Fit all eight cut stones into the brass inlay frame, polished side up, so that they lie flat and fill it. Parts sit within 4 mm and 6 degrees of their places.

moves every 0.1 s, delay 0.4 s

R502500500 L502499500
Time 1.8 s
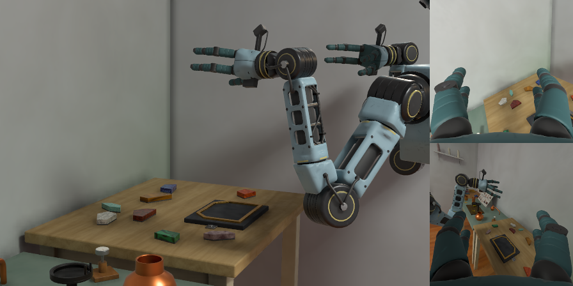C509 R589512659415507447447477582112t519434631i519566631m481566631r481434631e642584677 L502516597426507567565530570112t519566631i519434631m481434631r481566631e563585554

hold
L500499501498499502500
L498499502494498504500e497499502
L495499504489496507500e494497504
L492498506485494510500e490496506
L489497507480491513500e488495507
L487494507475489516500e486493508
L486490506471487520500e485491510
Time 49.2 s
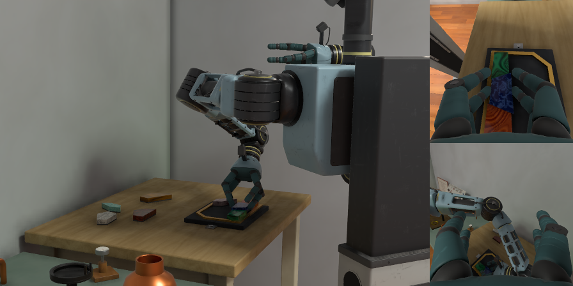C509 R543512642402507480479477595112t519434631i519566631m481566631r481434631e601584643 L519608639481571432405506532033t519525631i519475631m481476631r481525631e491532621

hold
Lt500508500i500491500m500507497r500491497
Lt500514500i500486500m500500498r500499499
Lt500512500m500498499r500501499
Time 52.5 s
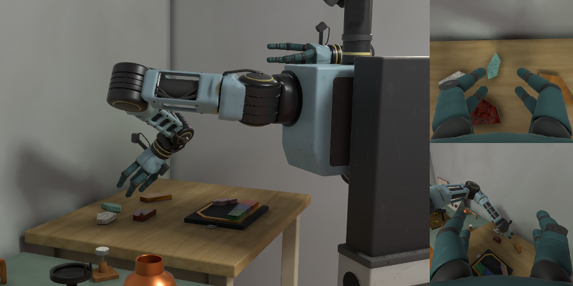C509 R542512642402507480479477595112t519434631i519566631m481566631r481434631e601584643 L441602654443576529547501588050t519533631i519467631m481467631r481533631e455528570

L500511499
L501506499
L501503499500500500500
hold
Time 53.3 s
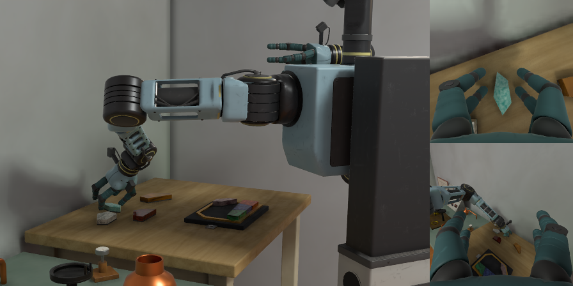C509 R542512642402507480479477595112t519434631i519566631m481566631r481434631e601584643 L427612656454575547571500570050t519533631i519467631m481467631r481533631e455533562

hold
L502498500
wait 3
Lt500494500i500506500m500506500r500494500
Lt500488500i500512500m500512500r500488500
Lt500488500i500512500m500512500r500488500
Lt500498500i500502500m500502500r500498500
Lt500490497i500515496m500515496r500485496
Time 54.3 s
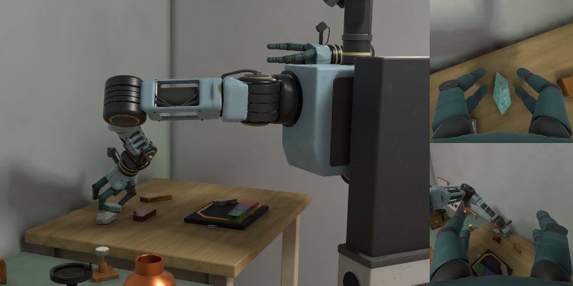C509 R542512642402507480479477595112t519434631i519566631m481566631r481434631e601584643 L428612656454575547572500570049t519533631i519467631m481468631r481533631e455533563

Lt500496500i500505500m500504500r500495500
Lt500489497i500516495m500516495r500484495
Lt500482491i500526486m500531484r500469484
L501498499t500502501i500496502m500502500r500498500
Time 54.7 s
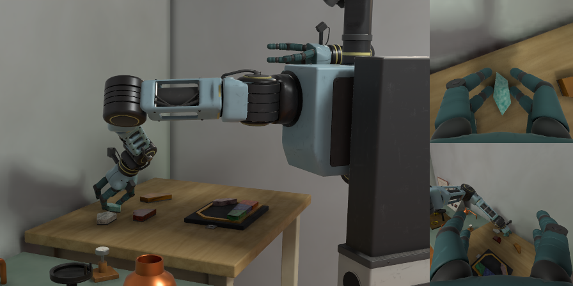C509 R542512642402507480479477595112t519434631i519566631m481566631r481434631e601584643 L428612656454575547572500570029t519522631i519477631m481477631r481523631e455533563

L501491499t500509504
L502482499500499500500
L508471497500493500500m500503500r500497500
L516465495500484500500m500504500r500496500
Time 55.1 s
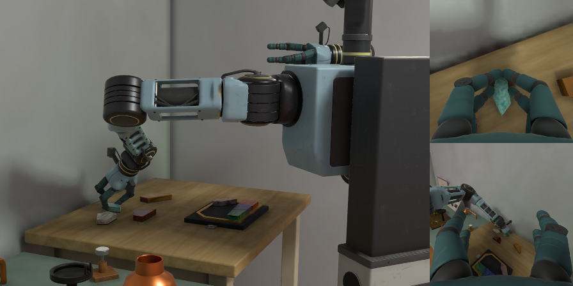C509 R542512642402507480479477595112t519434631i519566631m481566631r481434631e601584643 L427612656454575547572500570000t519508626i519496625m481481631r481519631e455533563

L528469491500471500500
L538477488500459500500m500505499r500495499
L545487485500451500500e506494550
L548494484500447501500m500506498r500494498
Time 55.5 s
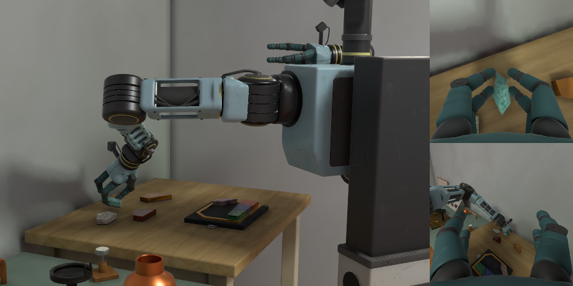C509 R542512642402507480479477595112t519434631i519566631m481566631r481434631e601584643 L428606655452575545569500572019t519518631i519483631m481479632r481521632e455532561

L550497483499445501500
L551498482499445501500m500506498r500494498
L552499482499445501500m500507498
L552499482499445500500r500493498e522503551
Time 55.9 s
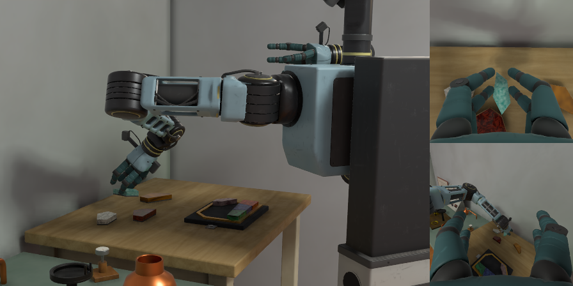C509 R542512642402507480479477595112t519434631i519566631m481566631r481434631e601584643 L439599651439576521531499595020t519518631i519482631m481480632r481520632e455531568

Re500500499 L552499482499445500500m500507497r500493497e525494547
L552499483499445500500m500508497r500492497e525485541
L553498483499445500500e524481535
L553498484499444500500e518488524
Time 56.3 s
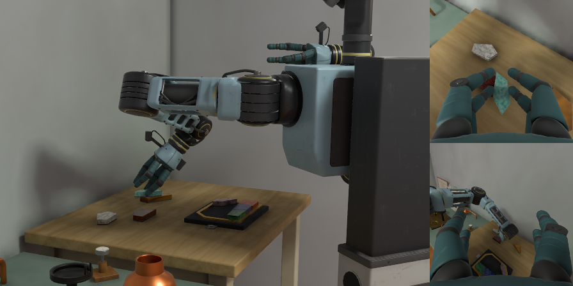C509 R542512642402507480479477595112t519434631i519566631m481566631r481434631e600584643 L455599645437576482471499596020t519518631i519482631m481480632r481520632e460532586

L552498484500444500500m500509497r500492497e510496513
L552500484500445500500r500491497
L549502485500447500500
L546504486499451500500m500509497
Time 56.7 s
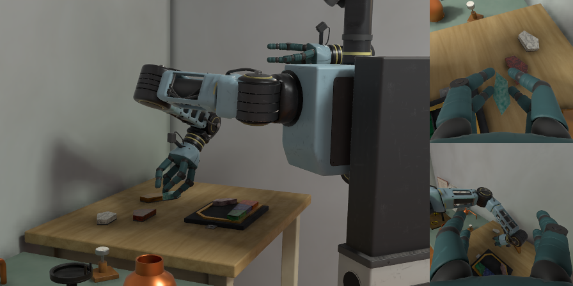C509 R542512642402507480479477595112t519434631i519566631m481566631r481434631e600584642 L472599638459576449422500562020t519518631i519482631m481480631r481520631e467528600

L536506489499461499500m500510497r500490497
L527508492499471499500
L517508495500481499500
L511507497500489500500m500511497r500489497
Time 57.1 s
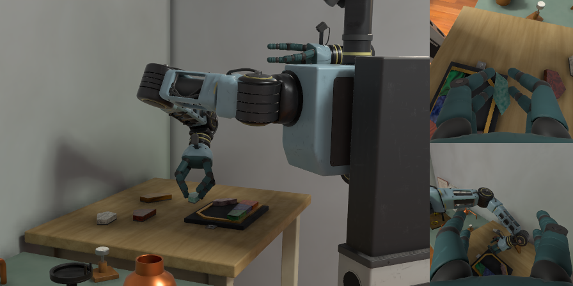C509 R542512642402507480479477595112t519434631i519566631m481566631r481434631e600584642 L489599633495576435400499507020t519518631i519482631m481480631r481520631e469528602

L506505498500494500500
hold
Lr500488497
Lm500512497
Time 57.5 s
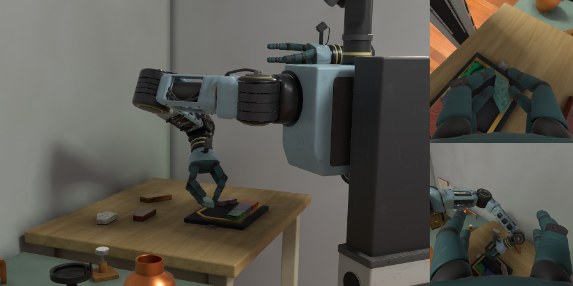C509 R542512642402507480479477595112t519434631i519566631m481566631r481434631e600584642 L498602631516575436403500475020t519518631i519482631m481480631r481520631e466531599

hold
Lm500512496r500488496
L501501499t500502500i500498500m500511496r500489496
L501503499502500500500
L501507499r500490496
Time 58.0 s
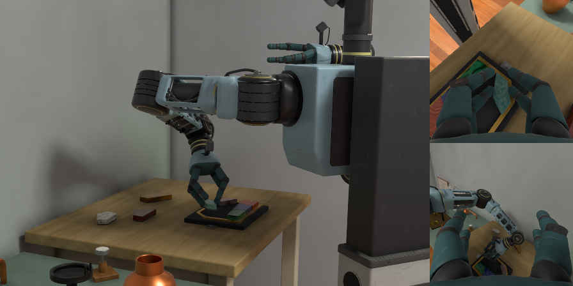C509 R542512642402507480479477595112t519434631i519566631m481566631r481434631e600584642 L499603631519575437404500472020t519518631i519482631m481480632r481519632e466532598

L501510499
L501511499m500510496
L501510499
L500507499
L499505499
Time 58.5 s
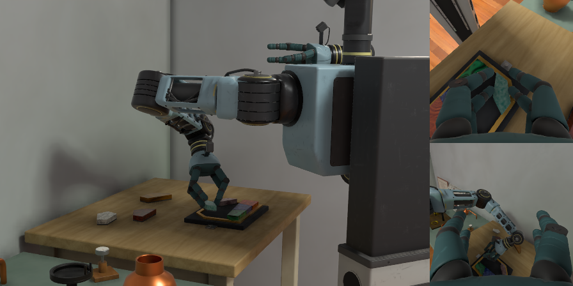C509 R542512642402507480479477595112t519434631i519566631m481566631r481434631e600584642 L499604631519576438404501472023t519520631i519480631m481481631r481520631e466532598

hold
hold
hold
hold
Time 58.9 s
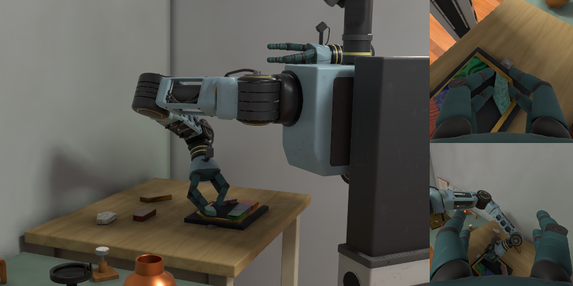C509 R542512642402507480479477595112t519434631i519566631m481566631r481434631e600584642 L499607630519576438404501472024t519520631i519480631m481481631r481520631e466534598

hold
L501500499
L500501499
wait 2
Lt500506500i500494500m500505497r500497498
Lt500513500i500487500m500495498r500507499
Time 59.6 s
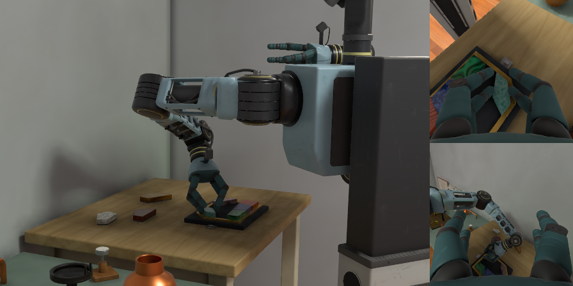C509 R542512642402507480479477595112t519434631i519566631m481566631r481434631e600584642 L498608630519576438404501472024t519520631i519480631m481480631r481519631e466534598

Lt500512500m500493499r500510499
L501500499m500491500r500511500
Lm500491501r500511501
hold
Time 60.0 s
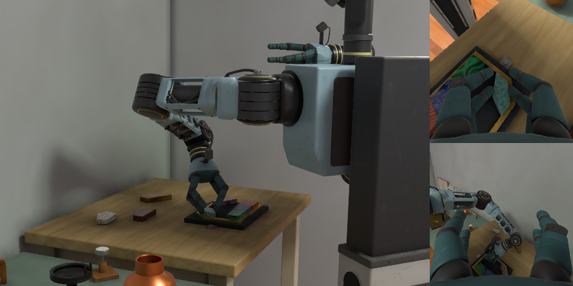C509 R543512642402507480479477595112t519434631i519566631m481566631r481434631e600584642 L498608630518576438404500472026t519521631i519479631m481479631r481519630e466534598

Lm500496501r500504501
hold
hold
L501491499t500512500i500488500m500488501r500511501
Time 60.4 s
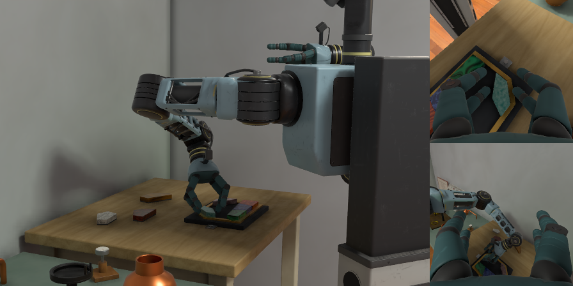C509 R542512642402507480479477595112t519434631i519566631m481566631r481434631e600584642 L498608630519576438404501472049t519533631i519468631m481471630r481530630e466534598

L500482499500501500500t500520500i500480500m500480500r500519500
L493477500500509500500r500517500
L485478501500520500500
L475485502500533500500
L468491503499543501500
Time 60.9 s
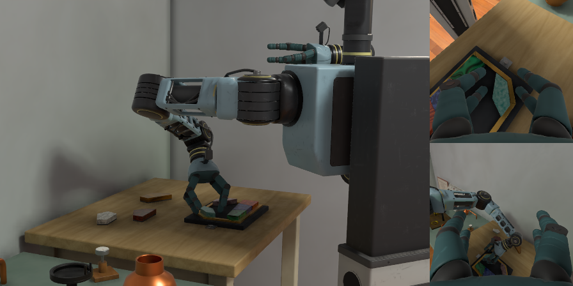C509 R542512642402507480479477595112t519434631i519566631m481566631r481434631e600584642 L498608630519576438404501472055t519536631i519465632m481465631r481536631e466534598

L464495503499549501500
L462497503499552501500
L461498504500553501500e501486500
L460499504500553501500
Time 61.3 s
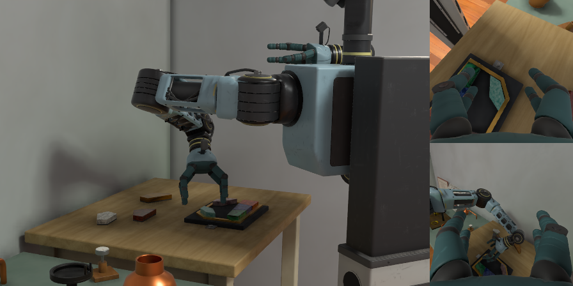C509 R542512642402507480479477595112t519434631i519566631m481566631r481434631e600584642 L494601630508577436401501489088t519553631i519448631m481448631r481552631e466530598

L460499504500553501500
L461499504500553502500
L462499505500553502500
L462500505500553501500
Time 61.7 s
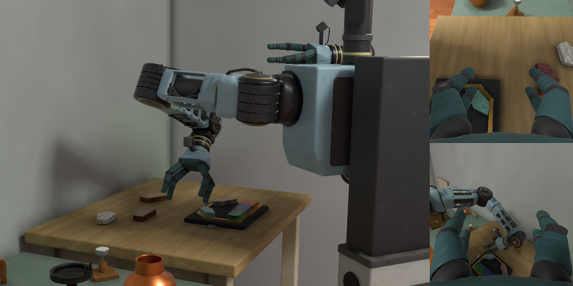C509 R542512642402507480479477595112t519434631i519566631m481566631r481434631e600584642 L481600632473576442410501544089t519553631i519448631m481448631r481552631e467527600

L463502505500553501500e477506448
L464505504500552501500e476519437
L469514503500545501500e480526439
L475521502501536501500e488527451
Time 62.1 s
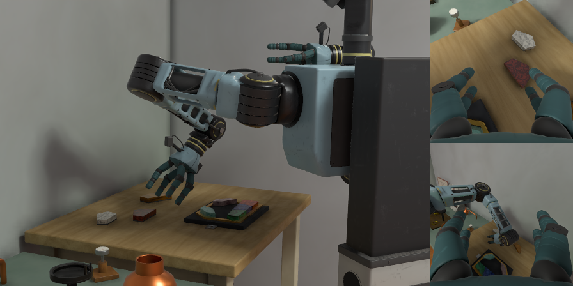C509 R542512642402507480479477595112t519434631i519566631m481566631r481434631e600584643 L467600634444576467450500586089t519553631i519448631m481448631r481552631e464523593

L485525501501522501500e494521472
L494523501
L499517501
L501512500
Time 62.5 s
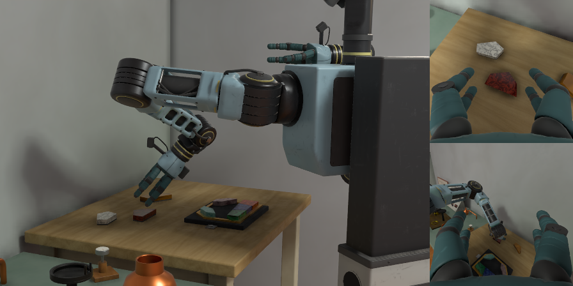C509 R542512642402507480479477595112t519434631i519566631m481566631r481434631e600584642 L454602637435576502504501600089t519553631i519448631m481448631r481552631e457526576

L501507499500501500500
hold
hold
hold
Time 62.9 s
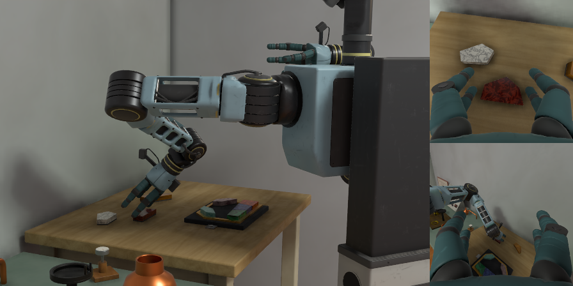C509 R542512642402507480479477595112t519434631i519566631m481566631r481434631e600584643 L450610637436576515523500597089t519553631i519448631m481448631r481552631e455531569

hold
Lt500495500i500505500m500506500r500494500
Lt500489500i500511500m500512500r500488500
Lt500489500i500511500m500512500r500488500
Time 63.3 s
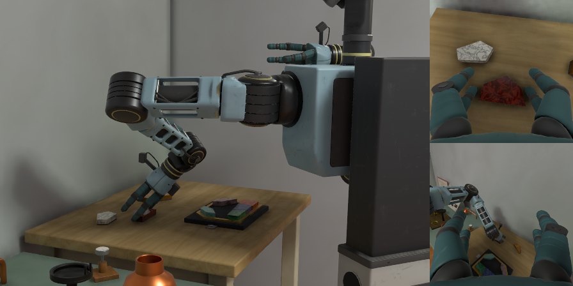C509 R542512642402507480479477595112t519434631i519566631m481566631r481434631e600584643 L450612637436576516524500597089t519553631i519448631m481448631r481552631e455532570

Lt500497500i500505500m500506500r500494500
Lt500487499i500522498m500523498r500478498
Lt500474496i500540491m500542490r500458490
Lt500469492i500546484m500550483r500450483
Lt500509501i500486501m500502500r500497500
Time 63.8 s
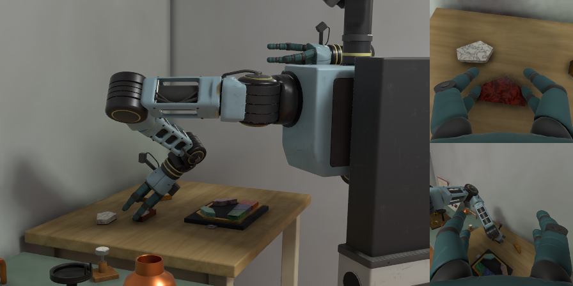C509 R542512642402507480479477595112t519434631i519566631m481566631r481434631e600584643 L450612637437576516524500597069t519543631i519457631m481457631r481543631e455532570

Li500470506m500502500
Lm500503500
Lm500505500r500495500
Lm500506500
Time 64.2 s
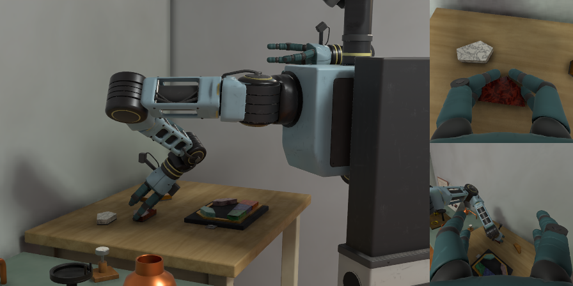C509 R542512642402507480479477595112t519434631i519566631m481566631r481434631e600584643 L450612637436576516524500597005t519516627i519495623m481459631r481541631e455532570

L501497500r500494500
L501491500m500507500r500493500
L503483499m500508500
L510472499m500508499r500492499
